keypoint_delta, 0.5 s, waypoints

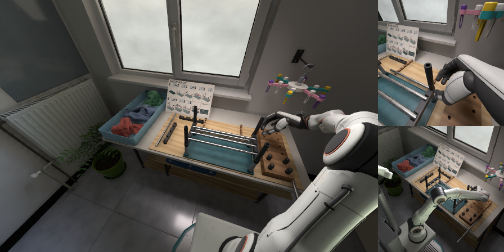R 461 545 556, -54 84 10, 16 -1 99, 28, tips 21 42 176, 34 91 178, 9 91 178, -14 58 89, -31 56 81. Base. Camera 731, 0 68 73, 100 0 0

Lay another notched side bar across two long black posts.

R523449449500499501501499501t500500500i500501500m500500500r500499504l501499503 B500500500
